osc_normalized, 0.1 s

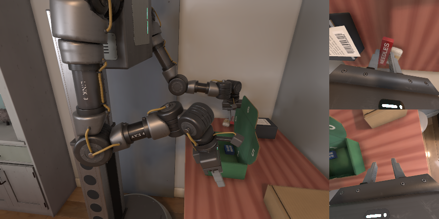R 415 -239 127, 40 8 -91, -3 -99 -10, 40. L 587 319 67, 20 14 -97, -93 35 -14, 26. Base. Camera 305 -663 513, -12 92 -38, 99 14 0

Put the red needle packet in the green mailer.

[0.000, 0.000, 0.000, 0.000, 0.000, 0.000, 0.26, -0.120, -0.107, 0.065, 0.002, -0.001, -0.177, 0.57, 0.000, 0.000, 0.000]
